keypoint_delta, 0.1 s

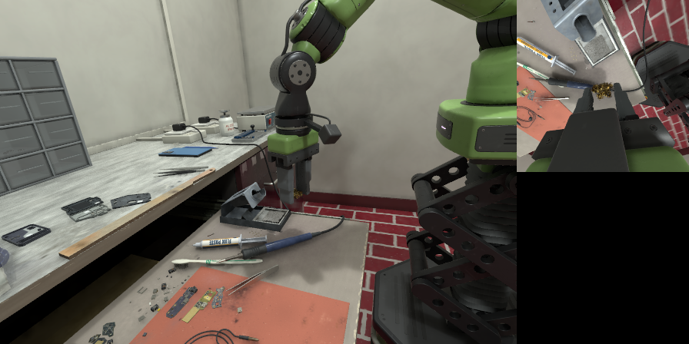R 50 216 478, -3 100 4, 72 0 69, 40. Camera 309, -4 33 94, 99 11 0

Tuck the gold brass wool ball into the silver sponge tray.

R483510534516501497482501499
